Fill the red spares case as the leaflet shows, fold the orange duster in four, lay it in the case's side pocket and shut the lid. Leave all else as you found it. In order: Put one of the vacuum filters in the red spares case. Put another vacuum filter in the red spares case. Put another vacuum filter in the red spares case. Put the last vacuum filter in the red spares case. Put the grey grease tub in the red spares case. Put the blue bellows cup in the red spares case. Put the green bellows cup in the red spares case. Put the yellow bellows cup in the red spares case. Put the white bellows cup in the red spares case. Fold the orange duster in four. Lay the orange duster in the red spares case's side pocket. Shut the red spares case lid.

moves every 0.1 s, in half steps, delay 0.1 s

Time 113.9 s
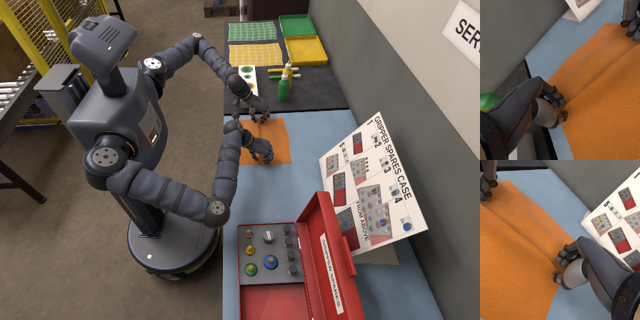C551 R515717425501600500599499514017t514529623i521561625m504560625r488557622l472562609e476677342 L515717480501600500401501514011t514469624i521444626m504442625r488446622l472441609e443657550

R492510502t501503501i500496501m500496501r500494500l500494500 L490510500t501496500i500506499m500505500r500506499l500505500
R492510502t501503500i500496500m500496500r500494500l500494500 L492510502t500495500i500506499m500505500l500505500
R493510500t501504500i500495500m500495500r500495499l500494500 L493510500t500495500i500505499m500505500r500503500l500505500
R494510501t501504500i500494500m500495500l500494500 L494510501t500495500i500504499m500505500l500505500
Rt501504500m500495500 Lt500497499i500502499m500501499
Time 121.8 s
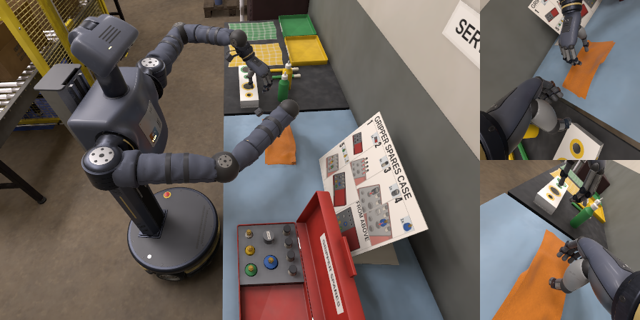C551 R534702453500600500501500600048t515515625i521578625m504578626r487579621l472581610e483659370 L514685500500600500415501552048t515485624i521422625m504422625r487421622l472419609e427647555

Re501494503
hold
hold
R501514498
R504530498e501502503
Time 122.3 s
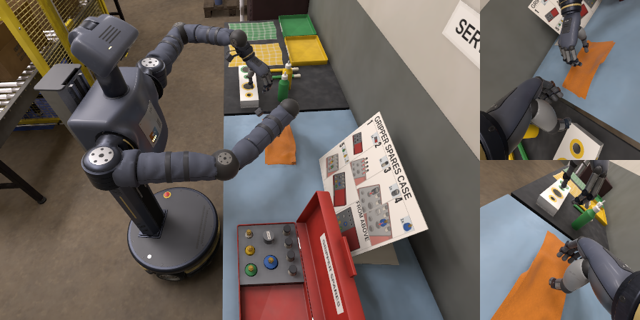C551 R534703453500600500500500600048t515515625i521578625m504578626r487579621l472581610e483658371 L514685500500600500415501552048t515485624i521422625m504422625r487421622l472419609e427647555

R506538499
R508536498
R504540501
R507538500498500499500
R504532501
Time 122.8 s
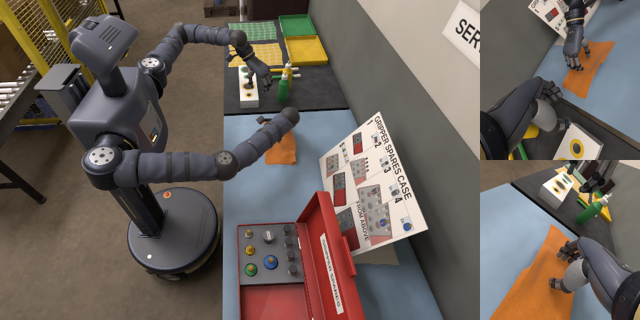C551 R536714453500600500500500600048t515515625i521578625m504578626r487579621l472581610e483662374 L515685500500600500415501552048t515485624i521422625m504422625r487421622l472419609e427647555

R503526499
R503518499
R503512499
hold
Rm500501500 L502502501
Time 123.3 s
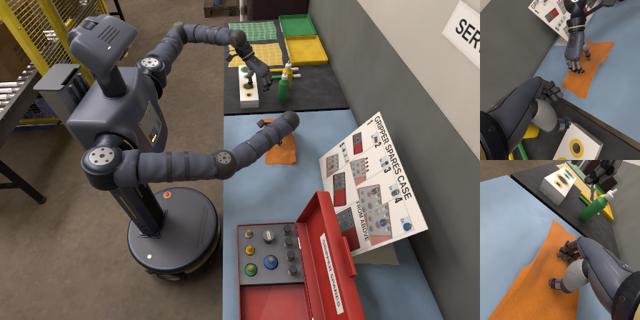C551 R536717453501600500500500600049t515514625i521578625m504578625r487579621l472581610e482663376 L514685500501600500415501552048t515485624i521422625m504422625r487421622l472419609e427647555

hold
hold
Rt500506500i500496501m500497501r500496500l500497500
R501512496502500501500m500496501r500495500l500496500
Ri500495500m500495500r500495500
R502512494t500505500i500493500m500494500r500495500l501496500
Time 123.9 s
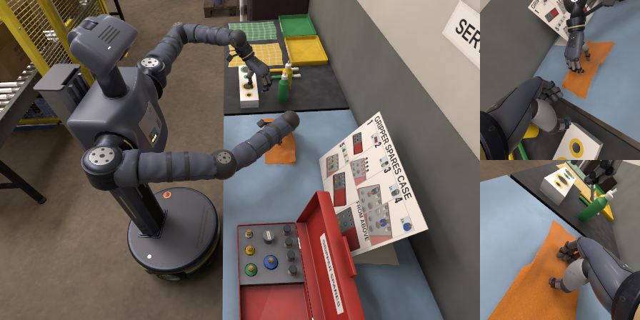C551 R536716453501600501500499600043t515517625i521576626m504575626r487575621l472578610e482664375 L514685500501600500415501552048t515485624i521422625m504422625r487421622l472419609e427647555

R502512494502500501500t500505500i500493500m500495500r500495500l501496500
R501512496i500494500m500495500r500495500l500496500
R501512496t499505500i500493500m500495500r500495500l500496500
R499512497502500501500t499505500i500493500m500495500r500495500l500496500
R501512496t500506500i500493500m500495500r500495500l500496500
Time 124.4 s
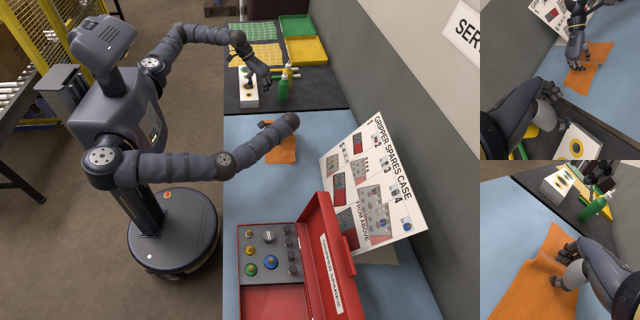C551 R536716452500600501500499600031t515521625i521566626m504567625r487567621l472572610e482664374 L514685500501600500415501552048t515485624i521422625m504422625r487421622l472419609e427647555

Rt500506500i500493500m500495500r500495500l500495500
R499514497503500499500t500507500i500492500m500495500r500495500l500495500
R499514497504500501500t500507500i500492499m500495500r500495500l500494500
Rt500505500i500492499m500495500r500495500l500494500
R502514497t500501499i500493499m500495500r500495500l500494500
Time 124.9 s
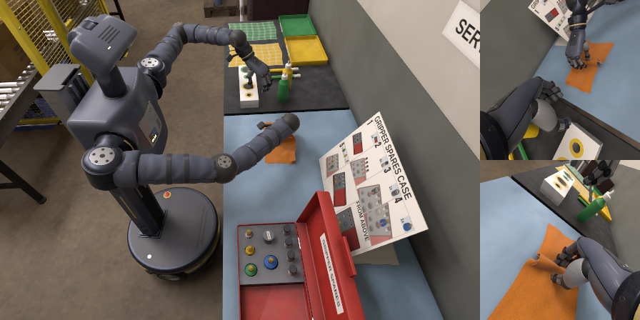C551 R536716452501600503500497600016t515526625i521555626m504559626r487559622l472564610e482664372 L514685500501600500415501552048t515485624i521422625m504422625r487421622l472419609e427647555

R501514498i500494499m500494500r500495500l500494500
R501514498503500502500i499494499m500494500r500495500l500494500
Rm500494500r500495500l500494500
R501512496m500494499r500495500l500494499
Rt501505499i500499499m500499499r500495500l500494499
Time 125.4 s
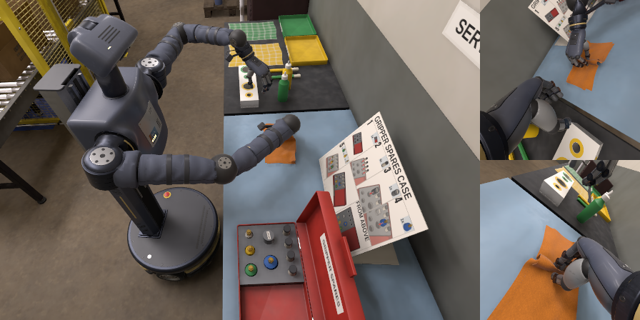C551 R536716451500600504500496600007t515526624i521546624m504549625r487551622l472554610e482665372 L514685500501600500415501552048t515485624i521422625m504422625r487421622l472419609e427647555

Rt501510499i500497499m500499499
Rt501514498i500495498m500499499
hold
Rt501512497i499495498m500497499
Rt501512497
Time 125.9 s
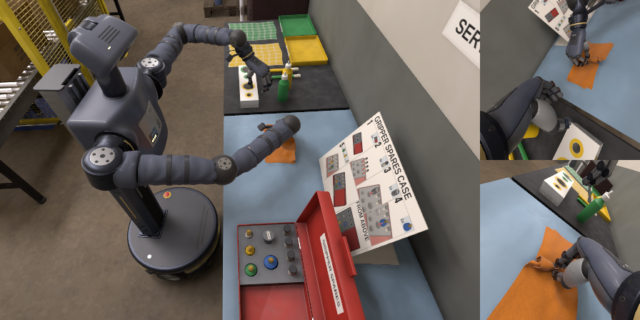C551 R536717451500600504500496600002t515531624i521546624m504548625r487547622l472549609e482665372 L514685500501600500415501552048t515485624i521422625m504422625r487421622l472419609e427647555

R501504503500500500500
R501492503m501497499
R500474507497500501500
R500456507496500499500t501512497
R497450508496500499500e507462507
R498456506496500499500m500497499e505460506
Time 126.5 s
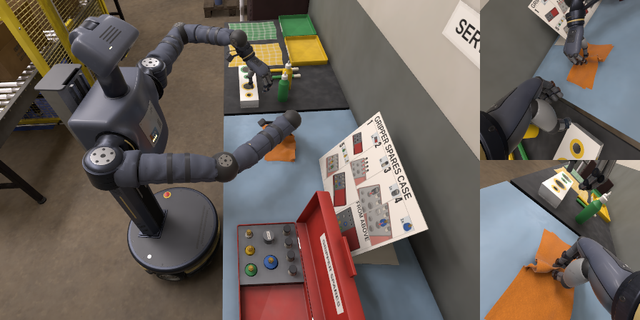C551 R536710452500600501500499600001t515531624i521547624m504547625r487547622l472549609e483660373 L514685500500600500415501552048t515485624i521422625m504422625r487421622l472419609e427647555

R501472503
hold
hold
hold
hold
hold
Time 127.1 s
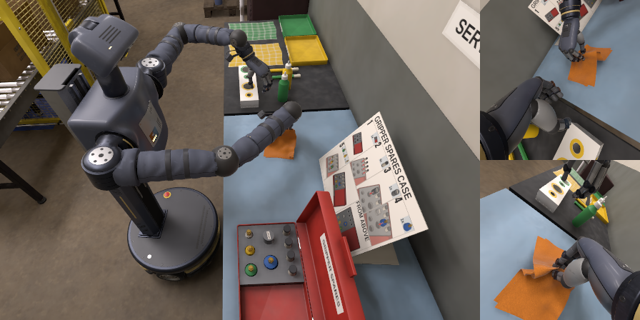C551 R536706453500600500500500600001t515531624i521547624m504547625r487547622l472549609e483656374 L514685500500600500415501552048t515485624i521422625m504422625r487421622l472419609e427647555

R499478497
R498450492
R496420485e508450479
R492404477e504434469 Le500500500
R487400462500502500500
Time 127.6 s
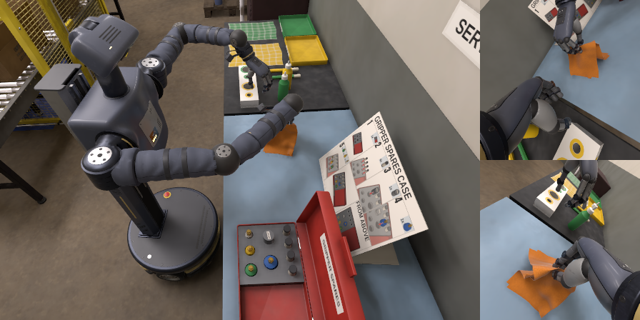C551 R535691450500600500500500600001t515531624i521547624m504547625r487547622l472549609e484647369 L514685500500600500415501552048t515485624i521422625m504422625r487421622l472419609e427647555

R484410445499506502500
R482430424499514502500
R478450409499522502500
R473468399501526503500
R472480396501526503500
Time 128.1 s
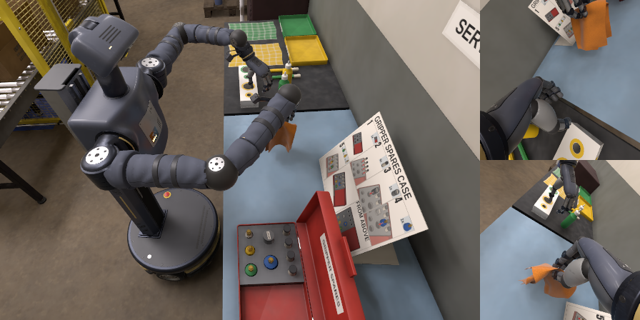C551 R530674430500600499515501599001t515531624i521547624m504547625r487547622l472549609e482639344 L514685500500600500415501552048t515485624i521422625m504422625r487421622l472419609e427647555

R474486394498526503500e464486394
R472488396498526503500e454482398
R472486396499528502500
R472486393499528502500
R472486393498526503500
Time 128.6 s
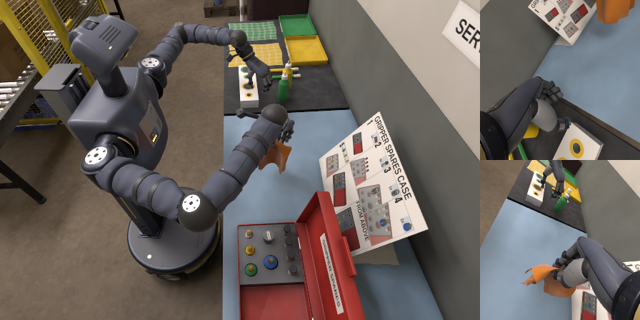C551 R523670401498600499539502592001t515531624i521547624m504547625r487547622l472549609e470636316 L514685500500600500415501552048t515485624i521422625m504422625r487421622l472419609e427647555

R472486396498526503500
R474486397499526502500e432492429
R472486396499526502500e427492433
R471488395498526503500e427498440
R471488395498526503500e427502447
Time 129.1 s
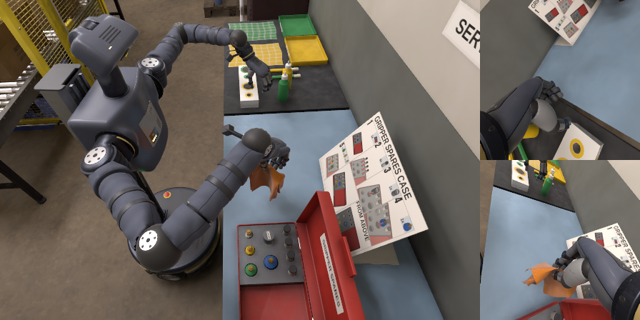C551 R516666373497600499561503579001t514531624i521547624m504547625r487547622l472549609e451635297 L514685500500600500415501552048t515485624i521422625m504422625r487421622l472419609e427647555

R474492394498528503500
R472492396497528501500
R471496395497526501500
R471498395499526502500
R471500395498526503500
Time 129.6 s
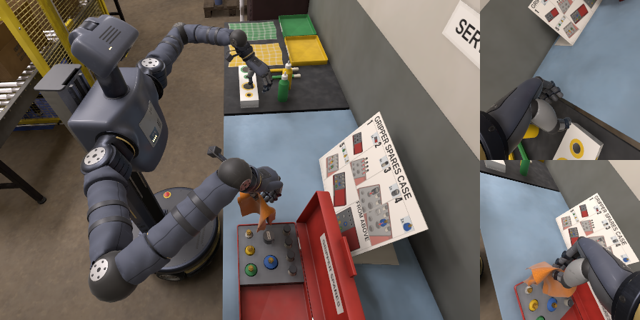C551 R508665344495600498579505562001t514531624i521547624m504547625r487547622l472549609e431639285 L514685500500600500415501552048t515485624i521422625m504422625r487421622l472419609e427647555

R471500395498526503500
R470500396499526502500
R468500395499528502500
R469500393497528501500
R471500395497526501500
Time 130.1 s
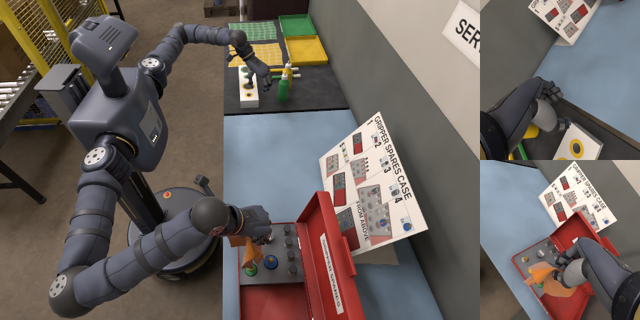C551 R500665316493600499591506540001t514531624i521547624m504547625r487547622l472549609e412643280 L514685500500600500415501552048t515485624i521422625m504422625r487421622l472419609e427647555

R470502396499526502500
R467506397498528503500t502512497
R463516399498528503500
R460524404497526501500
R460528417497522501500m500496498
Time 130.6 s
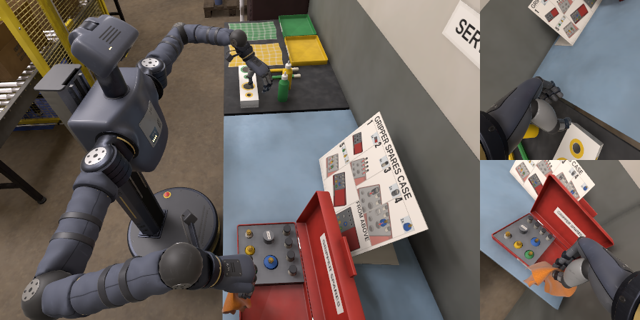C551 R491668289492600500598508516001t513531624i521547624m504547625r487547622l472549609e397646280 L514685500500600500415501552048t515485624i521422625m504422625r487421622l472419609e427647555

R466528433499520502500
R477524452499516502500
R484516470498510499500
R490508486
hold
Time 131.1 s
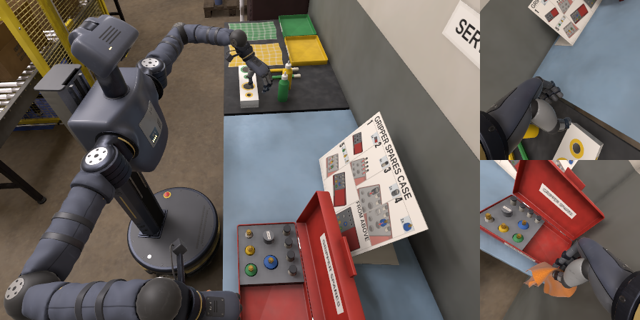C551 R485674277492600500600508504001t513531624i521547624m503547625r487547622l472549609e390647281 L514685500500600500415501552048t515485624i521422625m504422625r487421622l472419609e427647555

R500500500499500502500
hold
hold
hold
hold
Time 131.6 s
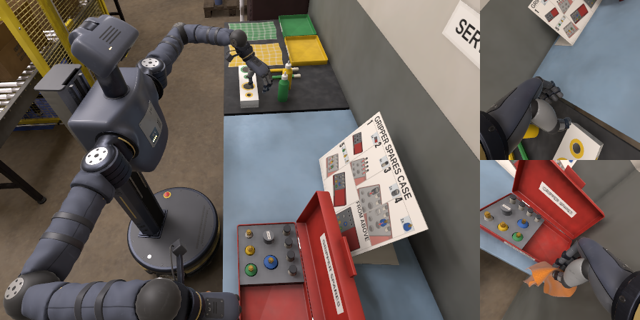C551 R485674277491600499600509504001t513531624i521547624m503547625r487547622l472549609e390647281 L514685500500600500415501552048t515485624i521422625m504422625r487421622l472419609e427647555

hold
hold
hold
hold
hold
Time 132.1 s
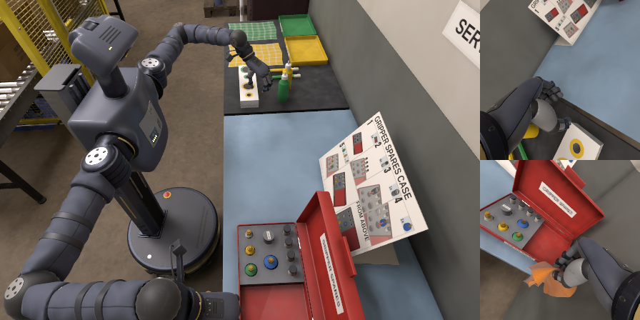C551 R485674277491600499600509504001t513531624i521547624m503547625r487547622l472549609e390647281 L514685500500600500415501552048t515485624i521422625m504422625r487421622l472419609e427647555

hold
hold
hold
hold
hold
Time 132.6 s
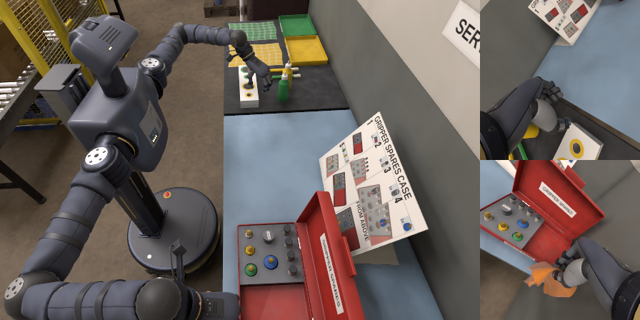C551 R485674277491600499600509504001t513531624i521547624m503547625r487547622l472549609e390647281 L514685500500600500415501552048t515485624i521422625m504422625r487421622l472419609e427647555

hold
hold
hold
hold
hold
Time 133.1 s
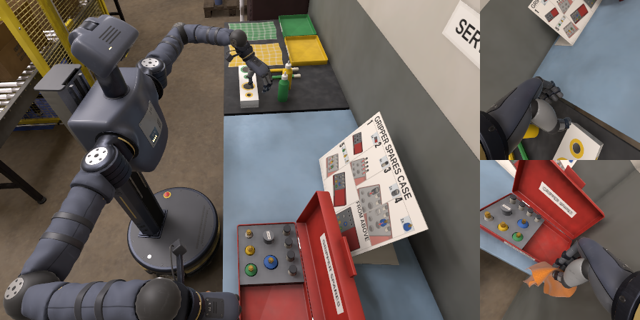C551 R485674277491600499600509504001t513531624i521547624m503547625r487547622l472549609e390647281 L514685500500600500415501552048t515485624i521422625m504422625r487421622l472419609e427647555

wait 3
R500504500
R507518500501500503500
R516534501501500506500
R536542501500500510500
R553544500499502512500
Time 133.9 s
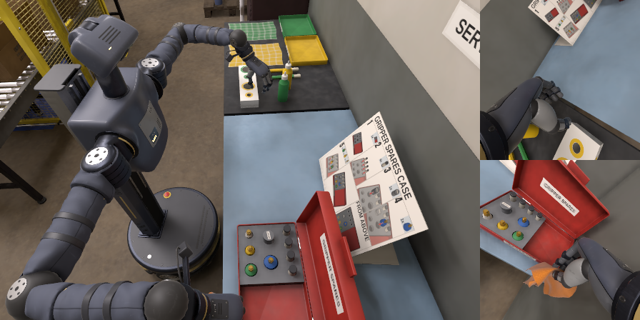C551 R488680277487599500599513504001t513531624i521547624m503547625r487547622l472549609e394646280 L514685500501600500415501552048t515485624i521422625m504422625r487421622l472419609e427647555

R567540502500500510500
R571536503499500509500t503513497
R568536503498500506500
R564542503499500504500
R559548502499500504500
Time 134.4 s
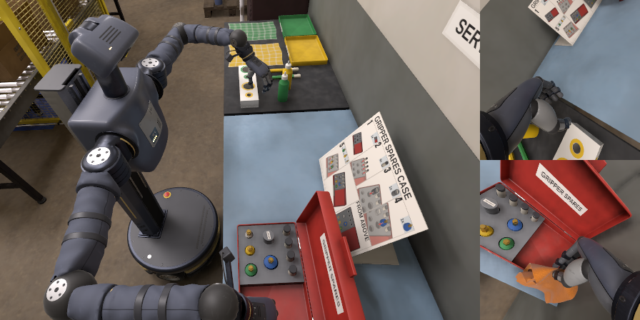C551 R506690278479598500598521504000t513531624i521547624m503547625r487547622l472549609e414647281 L514685500500600500415501552048t515485624i521422625m504422625r487421622l472419609e427647555

R558550501
R558550501499500502500
R559550502499500502500
R558552504499500502500e564508520
R557550503499500502500
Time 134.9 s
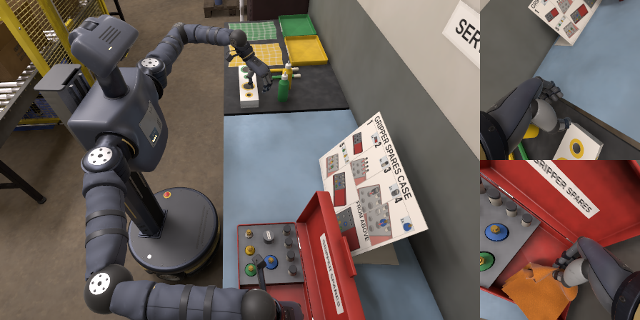C551 R522704279476597500597524504000t513531625i521547624m503547625r487547622l472549609e431649285 L514685500500600500415501552048t515485624i521422625m504422625r487421622l472419609e427647555

R550542501
R540536501
R529526501
R519516501
R510508500
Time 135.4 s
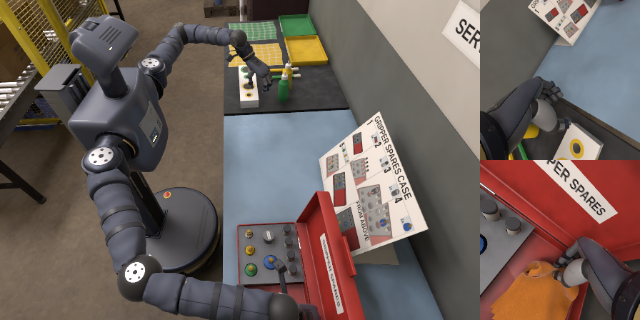C551 R532713279475597500597525504001t513531625i521547624m503547625r487547622l472549609e443653291 L514685500500600500415501552048t515485624i521422625m504422625r487421622l472419609e427647555

hold
R500500500
hold
Rr500501500
R497498501t502507498i500502500m501504500r500507501l498506502
R496498499t502496499i500516502m500511499r499516501l498517502
R493496500t502488500i500524502m500523501r499522500l500523500
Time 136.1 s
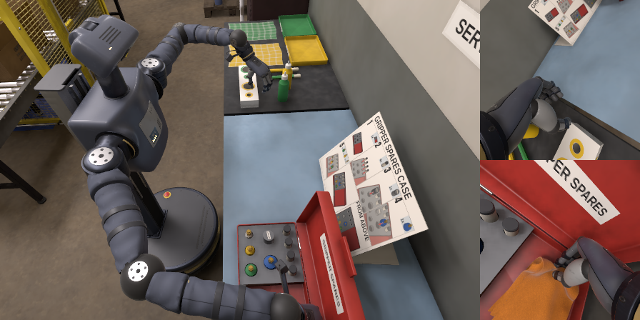C551 R532713279476597499597524504002t514532624i521548625m504550625r487551622l471553610e442653290 L514685500500600500415501552048t515485624i521422625m504422625r487421622l472419609e427647555

R493496500t501486501i500524500m500523501r500522500
R494496501i500514499m500518500r501513499
R497496501t500497500m501513500l501506499
R502488501m501511500l501504500
R504472501m501510501
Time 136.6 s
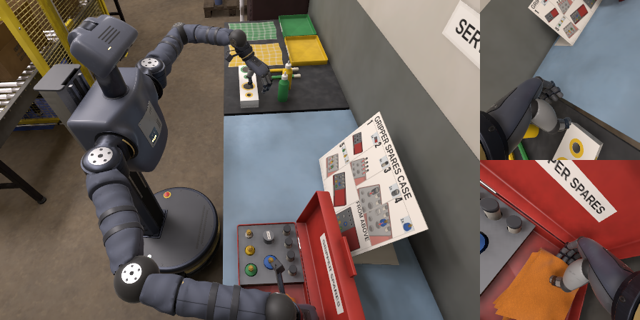C551 R529712278476597499597524504039t515519625i521574626m504572625r487575622l472575609e440652289 L514685500501600500415501553048t515485624i521422625m504422625r487421622l472419609e427647555

R503448502m500508500
R501424503
R499406504501502498500m499497500
R500398510501506496500m500495501e494460498
R500398517498510492500m500495501
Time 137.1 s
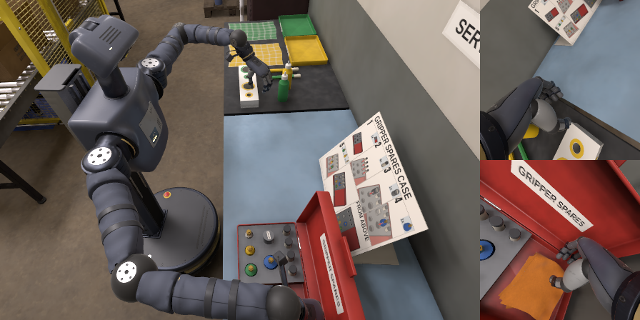C551 R530694280477597500597523503042t515519624i521574626m504578625r487575621l472577609e440645289 L514685500500600500415500552048t515485624i521422625m504422625r487421622l472419609e427647555

R498398523497514486500m500497500
R499400526498518482500
R498400528498518482500
R499400529500516483500
R506402531499516484500
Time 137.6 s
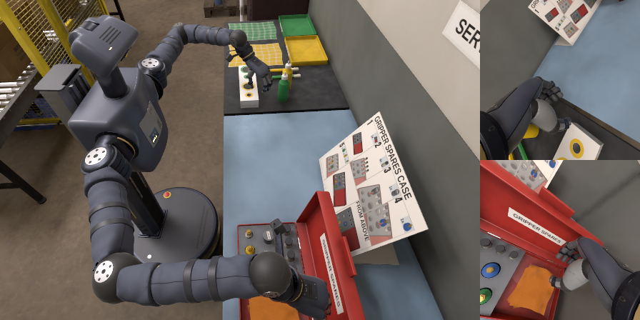C551 R530667286491600500599509489040t515519624i521574626m504575625r487575621l472577609e434639287 L514685500500600500415501552048t515485624i521422625m504422625r487421622l472419609e427647555

R528416534499514487500e524468514
R555436540500508490500e547464527
R579464540
R590488538
R590500535
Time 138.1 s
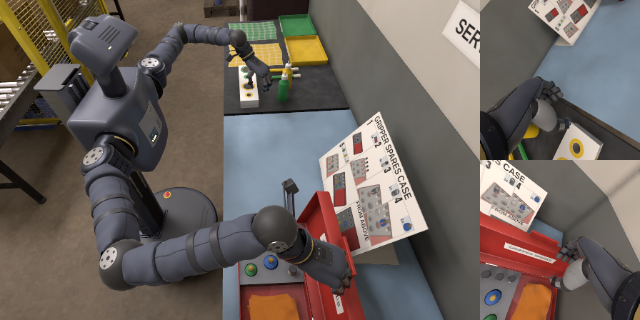C551 R543650296500600501598500480040t515519624i521574626m504575625r487575621l472577609e448631296 L514685500500600500415501552048t515485624i521422625m504422625r487421622l472419609e427647555

R580502531
R562502523
R544500518
R523500509
hold
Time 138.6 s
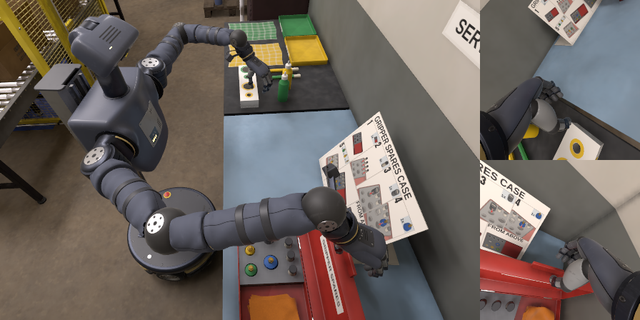C551 R560650303500600501598500481040t515519624i521574626m504575625r487575621l472577609e462628308 L514685500500600500415501552048t515485624i521422625m504422625r487421622l472419609e427647555

hold
hold
R500500500500502500500
R500502500t500504500i500495500m500496500r500496500l500497500
R498512499t500505500i500494500m500495500r500495500l500496500
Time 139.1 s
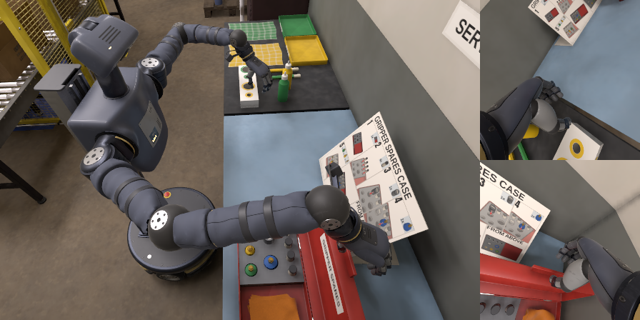C551 R561650303500600501598500480040t515519624i521574626m504574625r487575621l472577609e462629308 L514685500500600500415501552048t515485624i521422625m504422625r487421622l472419609e427647555

R496522499i500494500m500495500r500495500l500496500
R494530498t500504500m500496500r500496500l500495500
R496532499t500504499i500497499m500499499r500497500
R496526499t501513497i499492498m500497499
R496520499498500499500t500502500i500498500m500499500
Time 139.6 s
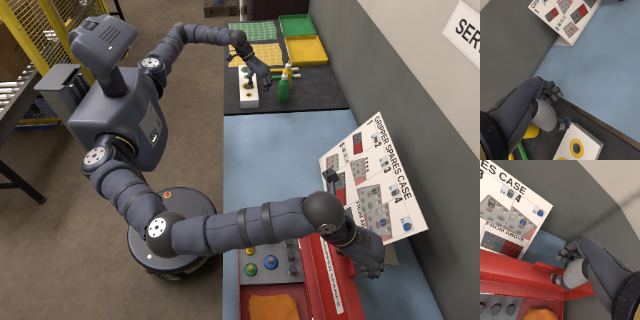C551 R560656302500600500598500480025t516527624i521566625m504568625r487568621l472570609e460633305 L514685500500600500415501552048t515485624i521422625m504422625r487421622l472419609e427647555

R487508498500500493500t500507499i500497500m500497500
R475498497500500486500t499495502i500504501m500500501e454506458
R458492498500500476500
R442492496502500470500
R429492497502500465500
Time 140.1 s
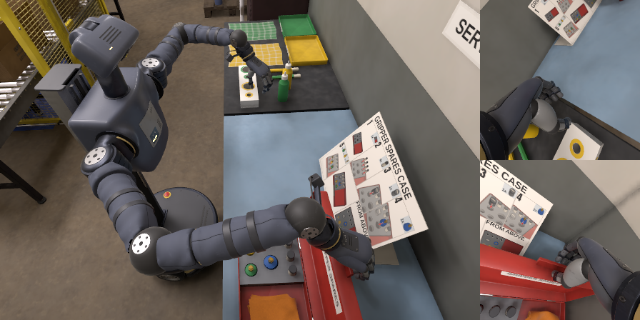C551 R554657302514599500597486480023t515529625i521566625m504566625r487568622l472569609e445637292 L515685500500600500415500552048t515485624i521422625m504422625r487421622l472419609e427647555

R422496497502500465500t500498500
R415502497502500465500
R410510496502500465500t499498500
R407518497502500470500r500499500
R405528497502500477500
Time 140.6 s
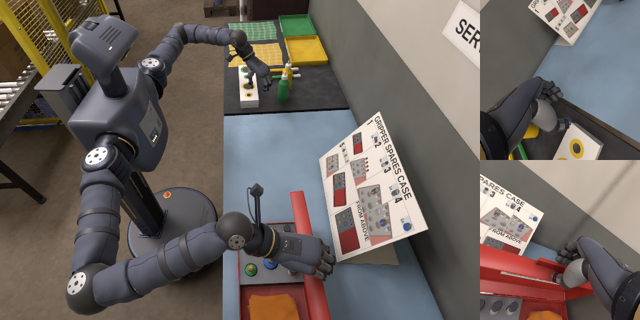C551 R533657301545589501587456479025t515527625i521566625m504566625r487568622l472569609e412645280 L514685500500600500415501553048t515485624i521422625m504422625r487421622l472419609e427647555

R406538498501498481500
R409546498501498484500
R416556498503500485500e393510514 Le500498500
R422564497502500487500e404512519
R432570497501500488500t501501500e416520522 Le500502500
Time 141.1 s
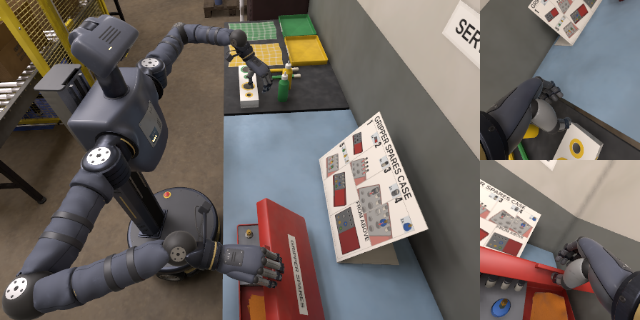C551 R510668300560580502578442478026t514526625i521566625m504566625r487567622l472569609e382648282 L514685500500600500415501553048t515485624i521422625m504422625r487421622l472419609e427647555

R436578497500500490500e427532525 Le500498500
R445582498500498490500e435550528
R452586499501498491500
R467580499501500491500t500502499
R476570500500500493500
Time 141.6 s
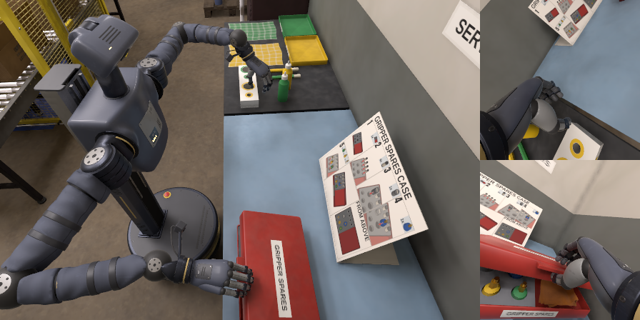C551 R495689300568574502572434478026t515526625i521566625m504567625r487567622l472569609e365663290 L514685500500600500415501552048t515485624i521422625m504422625r487421622l472419609e427647555

R484550501
R490534500501500498500
R496522499
R497516501500500500500t501503500
R497512501500500500500t501504500
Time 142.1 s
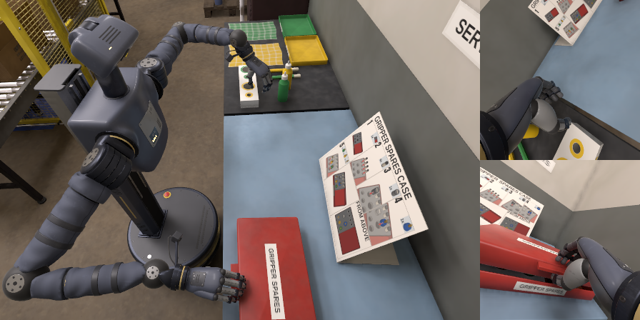C551 R492700300570571502570432478028t514525624i521566625m504568626r487567622l472569609e362674295 L514685500500600500415501552048t515485624i521422625m504422625r487421622l472419609e427647555

R498508499
R500506500t502506499m500499499
R500506500500500500500
R500508500t502507499m500498499r501500500
R500506500
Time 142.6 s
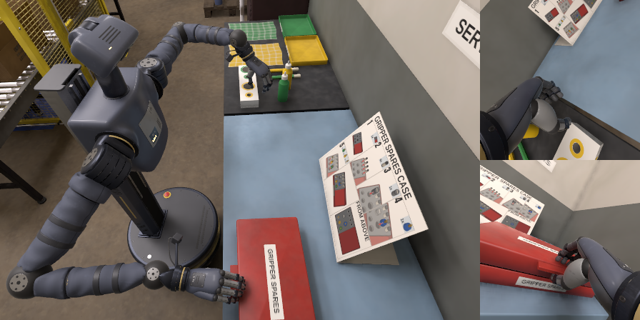C551 R491702300571570502569431478028t514525625i521566625m504568625r487568622l472569609e361676297 L514685500500600500415501552048t515485624i521422625m504422625r487421622l472419609e427647555

R500504500t502507499
Rt502507499m499497500r500499500
Rm499496500
Rt502507498r499498499
R498502499t503503499i500505500m500499500r499503499l500504500
R490502498t503496499i500511500m500506500r499510499l500510500
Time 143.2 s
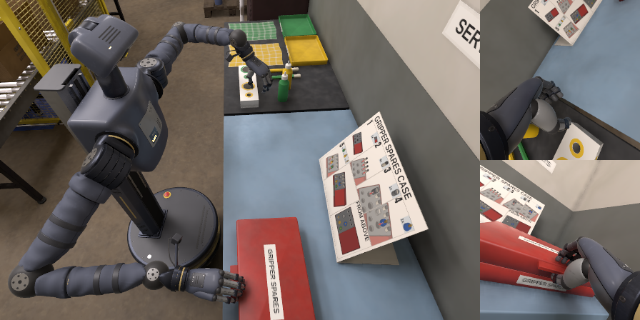C551 R491702300571570502569431479028t515526624i521567625m504569626r487568621l472570609e361677297 L514685500500600500415501552048t515485624i521422625m504422625r487421622l472419609e427647555

R475500497t503494499m500508500r500510500
R455486498t501492499m500507499r500506500
R442470499t498494501m500503500r500501501
R452444499
R470420498
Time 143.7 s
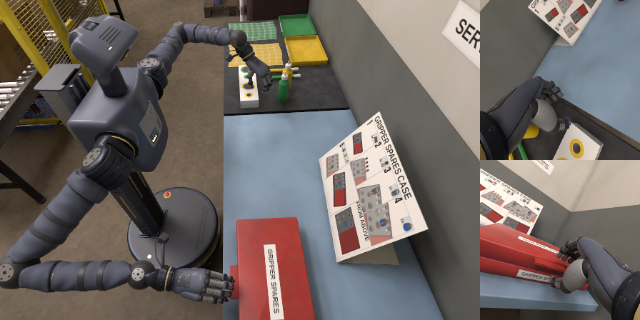C551 R480696299571571502569431478046t516517624i521577625m504577625r487578622l472579609e350669302 L514685500500600500415501552048t515485624i521422625m504422625r487421622l472419609e427647555

R483416500
R487426501
R490444500
R493460500
R497478501
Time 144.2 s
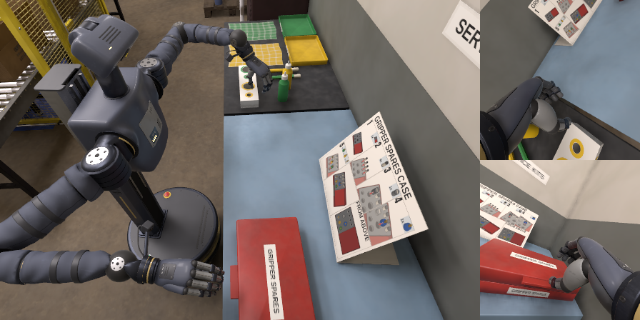C551 R477678299570571502570432478046t515517625i521577625m504577625r487578622l472579609e347651301 L514685500500600500415501552048t515485624i521422625m504422625r487421622l472419609e427647555

hold
hold
hold
R498500499
hold
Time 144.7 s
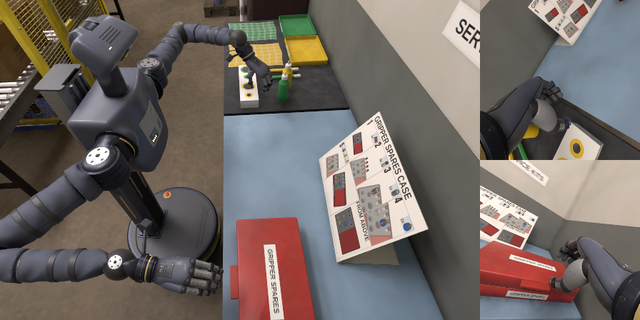C551 R476677299571571502569431478046t515517625i521577625m504577625r487578622l472579609e347651301 L514685500500600500415501552048t515485624i521422625m504422625r487421622l472419609e427647555

hold
hold
hold
hold
hold
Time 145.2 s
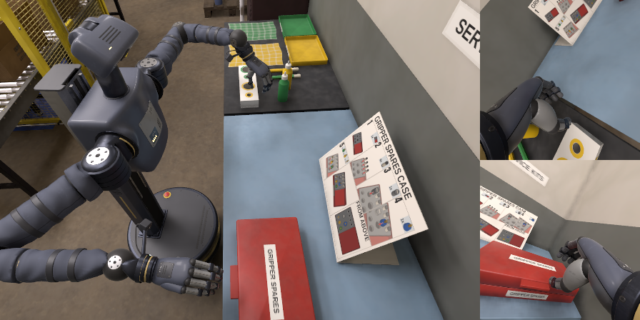C551 R476677299571571502569431478046t515517625i521577625m504577625r487578622l472579609e346651301 L514685500500600500415501552048t515485624i521422625m504422625r487421622l472419609e427647555

hold
hold
hold
hold
hold
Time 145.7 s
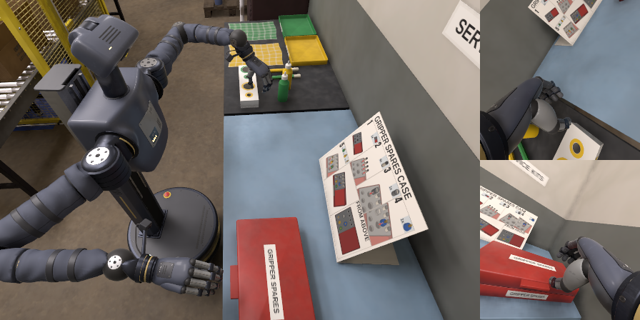C551 R476677299571571502569431478046t515517625i521577625m504577625r487578622l472579609e346651301 L514685500500600500415501552048t515485624i521422625m504422625r487421622l472419609e427647555

done
